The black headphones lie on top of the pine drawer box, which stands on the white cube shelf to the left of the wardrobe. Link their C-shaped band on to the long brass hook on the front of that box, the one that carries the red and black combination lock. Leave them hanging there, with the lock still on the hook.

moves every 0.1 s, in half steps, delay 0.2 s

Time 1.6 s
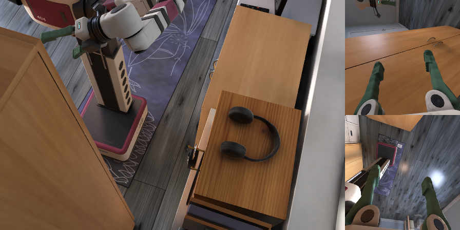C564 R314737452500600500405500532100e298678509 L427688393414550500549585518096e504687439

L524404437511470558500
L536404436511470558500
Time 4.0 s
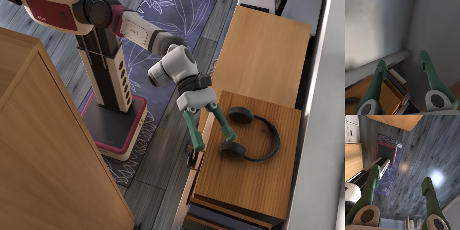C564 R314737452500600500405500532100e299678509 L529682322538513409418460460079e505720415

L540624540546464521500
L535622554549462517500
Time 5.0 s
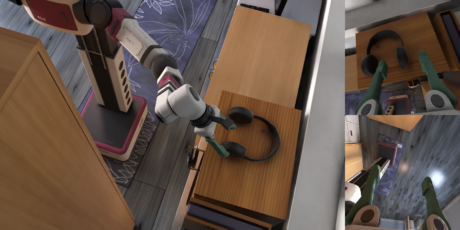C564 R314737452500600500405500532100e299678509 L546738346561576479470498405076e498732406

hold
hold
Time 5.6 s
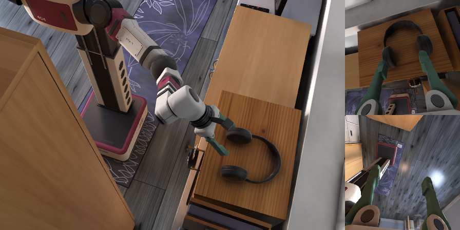C564 R314737452500600500405500532100e299678509 L546739348562577482472500404076e497732405

L513498525501496504500
L519498538500494507500
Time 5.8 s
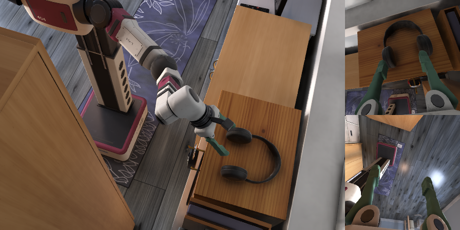C564 R314737452500600500405500532100e299678509 L546739348562577482472500404076e497732405

L524500545501494509500
L523506540503494508500
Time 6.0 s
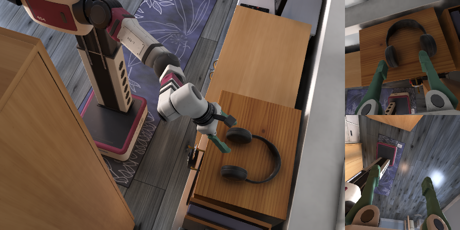C564 R314737452500600500405500532100e299678509 L547739350561578484474500404076e500732408

L522514528502492506500
L522526514501494504500
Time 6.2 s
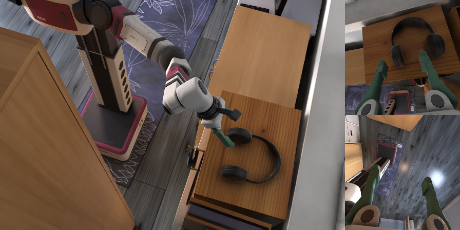C564 R314737452500600500405500532100e299678509 L551739356558580486477500403076e504729413

L522538504501498504497
L525544497501500502497
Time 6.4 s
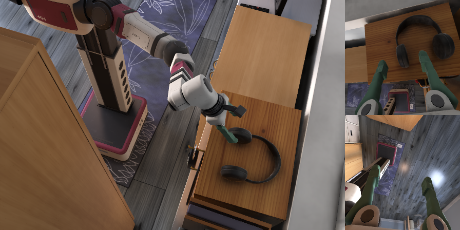C564 R315736452500600500405500532100e299678509 L553741359557581488480500402076e507728416

L525546495500500500493
L524544496
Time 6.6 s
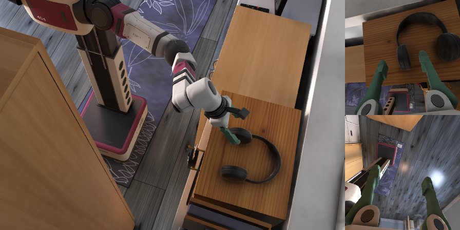C564 R314737452500600500405500532100e298678509 L556746359556582489480500402076e508728418

L519536496500500500490
L513524498
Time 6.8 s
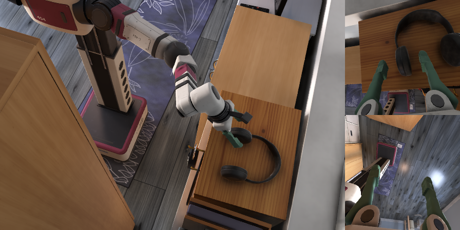C564 R314737452500600500405500532100e298678509 L559751358556582489480500402074e508731418

L508516497
L504508499
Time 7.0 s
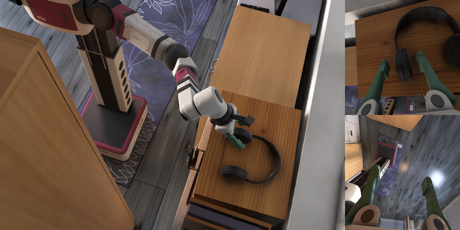C564 R314736452500600500405500532100e298678509 L561755358556582489480500402066e507733417

hold
hold
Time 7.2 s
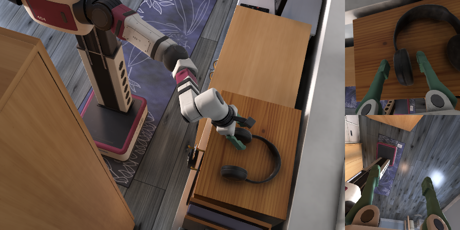C564 R314737452500600500405500532100e298678509 L561756358556582489480500402066e507733416

L500498500500500500460
L500500500500500500460
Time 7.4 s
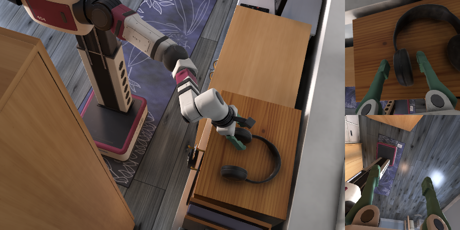C564 R314737452500600500405500532100e299678509 L562756358556582489480500402066e507734417

L500500500500500500460
hold
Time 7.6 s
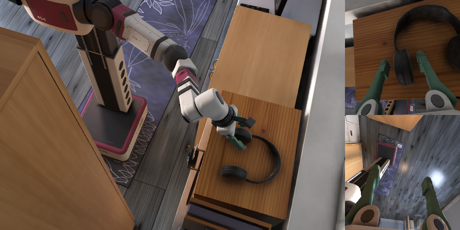C564 R314737452500600500405500532100e299678509 L562756358556582489480500402066e507734416

L498500501500500500460
L498500501500500500460
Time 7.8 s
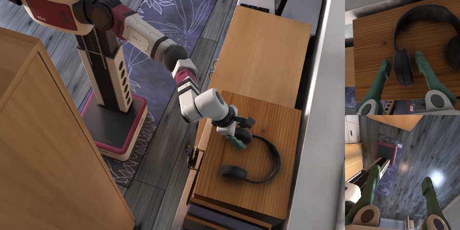C564 R314737452500600500405500532100e299678509 L562756358556582489480500402056e507734416

L500498500500500500460
L500498500500500500466
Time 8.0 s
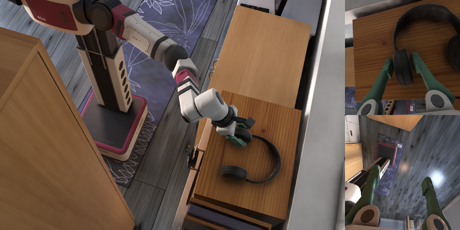C564 R314737452500600500405500532100e299678509 L561756358556582489480500402038e507734417

hold
hold
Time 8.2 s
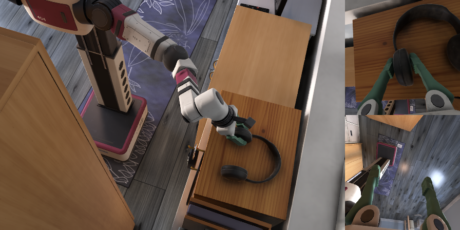C564 R314737452500600500405500532100e299678509 L562756358556582489480500402033e507734416

hold
hold
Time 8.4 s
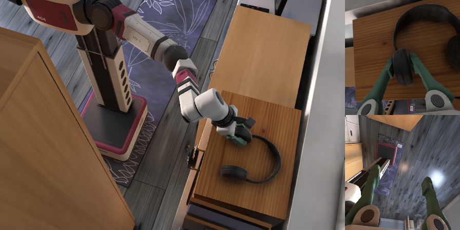C564 R314737452500600500405500532100e299678509 L562756358556582489480500402033e507734416

hold
hold
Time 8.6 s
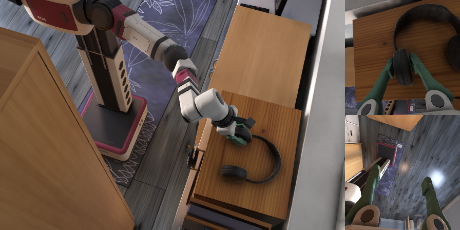C564 R314737452500600500405500532100e299678509 L562756358556582489480500402033e507734416

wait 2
L492484503
L482472503
L472464498497500495500
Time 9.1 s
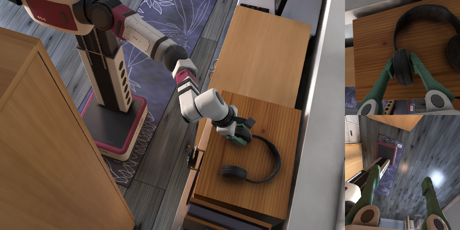C564 R314737452500600500405500532100e299678509 L562756358556582489480500402033e507734416

L460464488495500489500
L449470475491502480500
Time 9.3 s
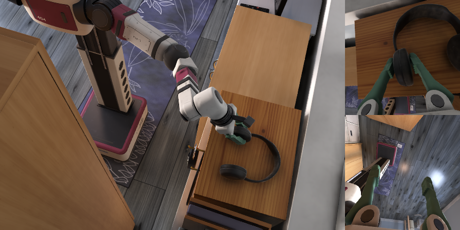C564 R315736452500600500405500532100e299678509 L561755358556582489480500402033e507732417

L438476463486504473500
L431482460482506471500
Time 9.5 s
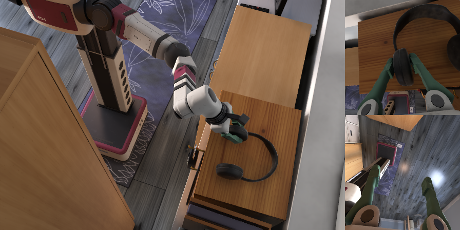C564 R315736452500600500405500532100e299678509 L556750357559579487480500402033e508732418

L429486464479508473500
L429490474477510474500
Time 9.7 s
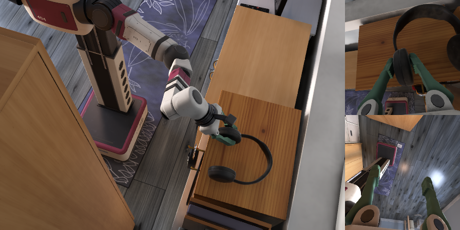C564 R314736452500600500405500532100e299678509 L549747353567572483478497402033e507736417

L427490482476510475500
L424494492474510477500
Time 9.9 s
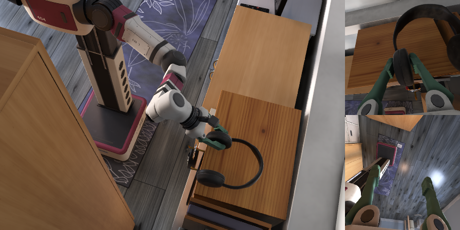C564 R314737452500600500405500532100e299678509 L541746349574563476475492404033e505741416

L423500502475510478500
L423508515477510477500
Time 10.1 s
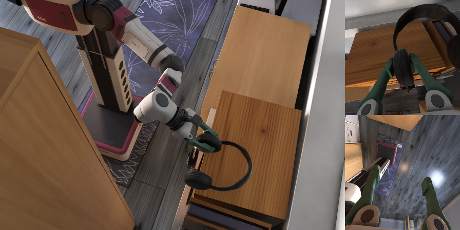C564 R314737452500600500405500532100e299678509 L533745347578553467470486406033e503747416

L423516526479508476500
L432528542486504476500
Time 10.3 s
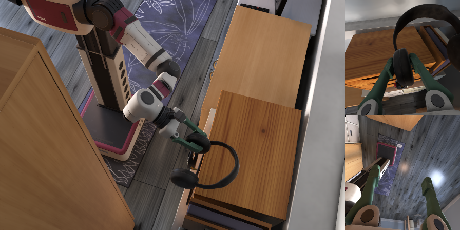C564 R314736452500600500405500532100e299678509 L525745347581543459465480409033e500755416

L441540555493498476500
L451550566503492476500
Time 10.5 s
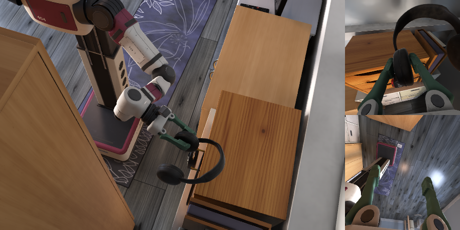C564 R314737452500600500405500532100e299678509 L516746349583532453459476412033e495765418

L456558570513488476500
L459564567521486481500
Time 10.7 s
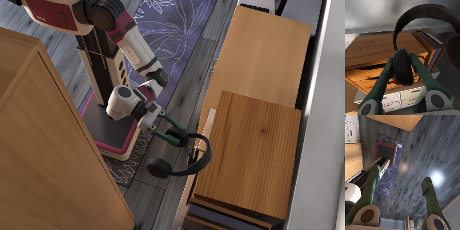C564 R314737452500600500405500532100e299678509 L510751355585522452457477413033e488775422

L460568562524484486500
L465564551522484492500
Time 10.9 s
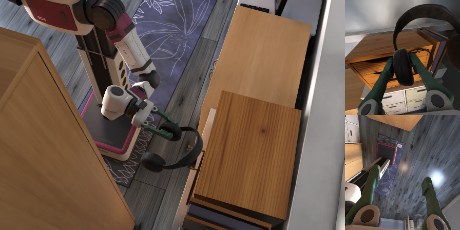C564 R314737452500600500405500532100e299678509 L505757363589517457459484410033e480784427

L468556539514486500500
L477544526506488505500
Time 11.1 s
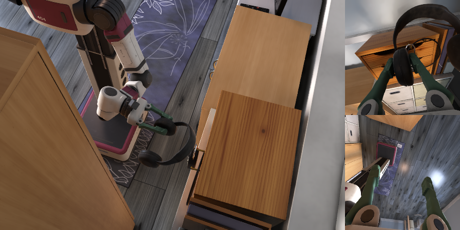C564 R314737452500600500405500532100e299678509 L500764370592515463464494407033e472791433

L484530516502490506500
L491516508
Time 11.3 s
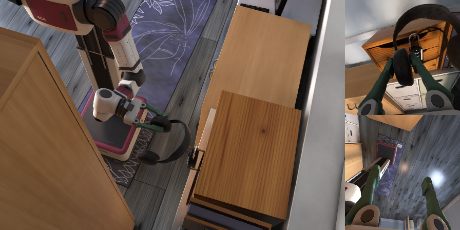C564 R314737452500600500405500532100e299678509 L497770374594517469469500405033e465794436

hold
L500500500498500501500
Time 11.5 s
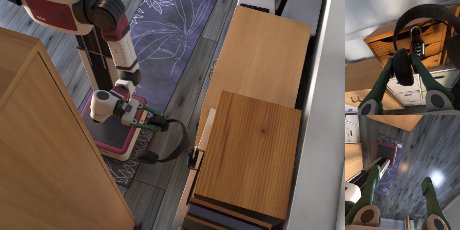C564 R314737452500600500405500532100e299678509 L495774376594519473473500404033e462795437

hold
hold
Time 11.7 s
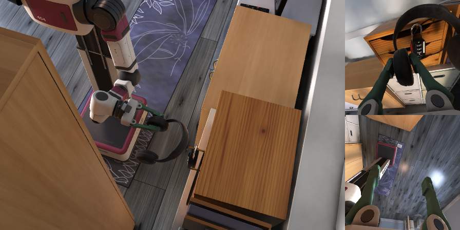C564 R314737452500600500405500532100e299678509 L495775376594519474473500404033e461796437

L506502498499502503500
L514508495500502507500
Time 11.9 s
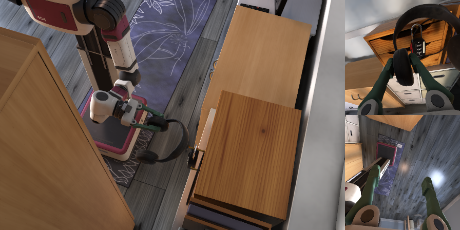C564 R314737452500600500405500532100e299678509 L495775376594520474473500404033e462796437

L517512496501500512500
L515514497502500513500
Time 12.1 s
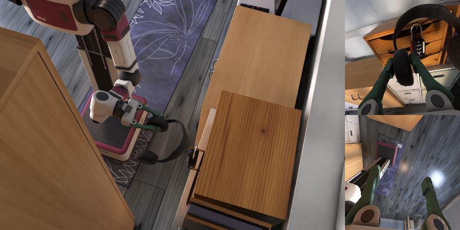C564 R314737452500600500405500532100e299678509 L495775376594521473473500404033e462795437

L512512496501502512500
L509510499501500509500
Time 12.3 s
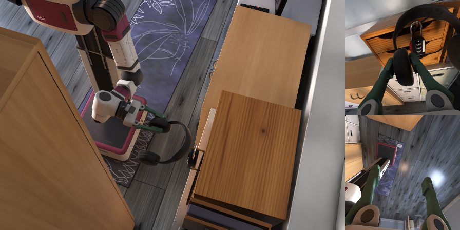C564 R314737452500600500405500532100e299678509 L497776375593525473473499404033e465795437

L509506499
L513504498
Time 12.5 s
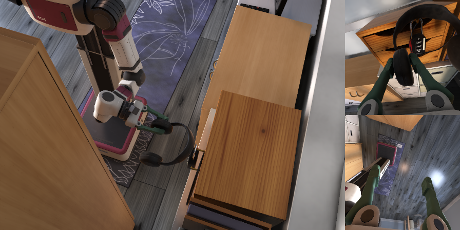C564 R314737452500600500405500532100e299678509 L499778375592529473472499404033e467794436

L517504496
L518506495
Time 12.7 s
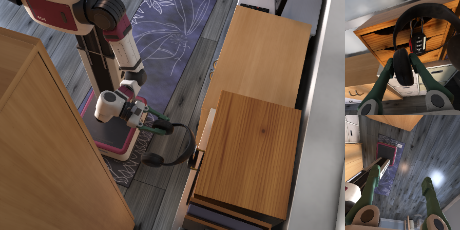C564 R314737452500600500405500532100e299678509 L500779375591531473472499404033e468794436

L520506494
L518506495499500503500
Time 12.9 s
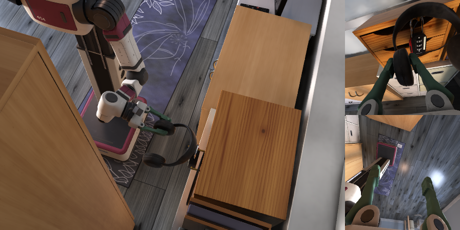C564 R314737452500600500405500532100e299678509 L501779374591531473472499404033e470793436

L513504498
L509502499
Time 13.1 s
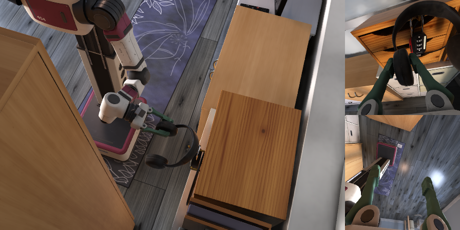C564 R314737452500600500405500532100e299678509 L503780374591531473472499404033e472792437

hold
hold
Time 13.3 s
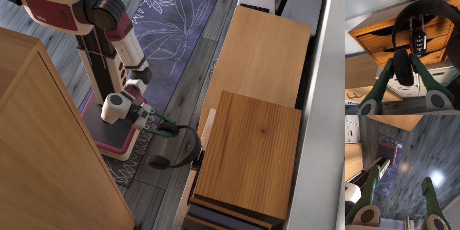C564 R314737452500600500405500532100e299678509 L505780373591531473472498404032e474792437

hold
hold
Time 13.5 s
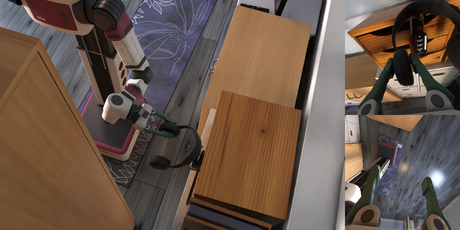C564 R314737452500600500405500532100e299678509 L505780373591531473472498404032e474792437

hold
L504506499498500494500
L510512498496500488500
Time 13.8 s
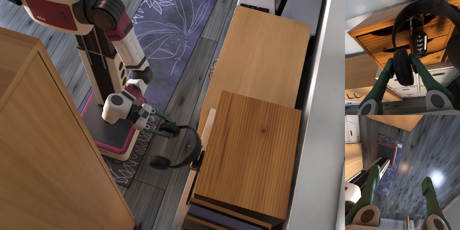C564 R314737452500600500405500532100e299678509 L505780373591531473472498404032e474792437

L514518495494500480500
L517524496492500474500
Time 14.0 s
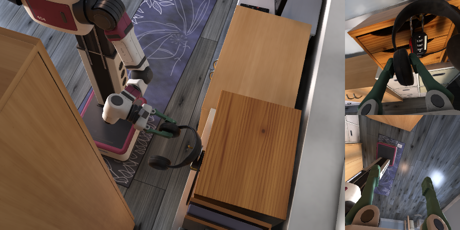C564 R314737452500600500405500532100e299678509 L506781373592529473472498404032e474792438

L518524495491500472500
L520522494491500472500
